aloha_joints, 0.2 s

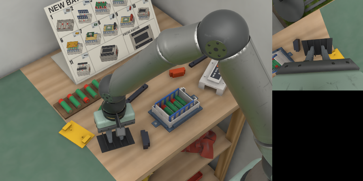R joints -23 29 4 114 -2 37 48, 458 210 83, 0 1 -100, 34 94 1, 24. Torso joints 525. Base. Camera -104 582 1065, 51 -41 -75, -63 -78 0
[-0.401, 0.506, 0.072, 1.985, -0.041, 0.642, 0.843, 0.22, 0.525, 0.000, 0.000, 0.000]

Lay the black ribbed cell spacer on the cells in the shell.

[-0.278, 0.452, 0.095, 2.042, -0.034, 0.642, 0.672, 0.18, 0.525, 0.000, 0.000, 0.000]
